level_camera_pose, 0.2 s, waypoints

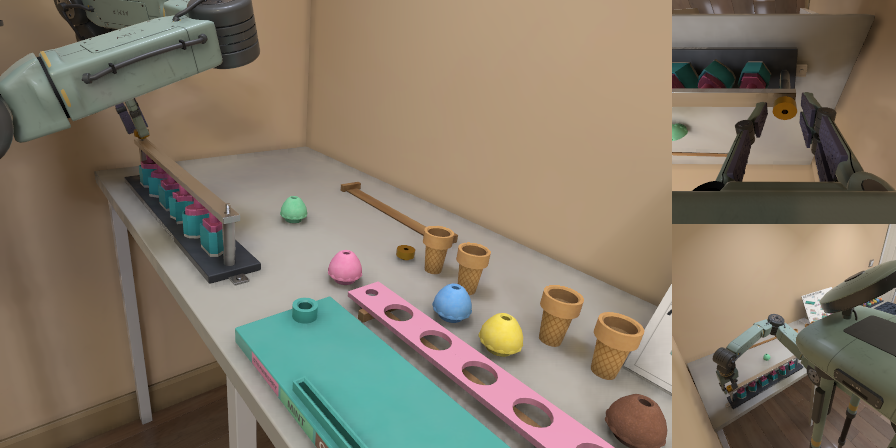R -410 238 998, 25 95 17, -57 0 82, 42. Base. Camera 370, 2 41 91, 100 -6 0
R398560500525595517443500582042 B500500500

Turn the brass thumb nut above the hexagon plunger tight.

R398560500519597513442501582042
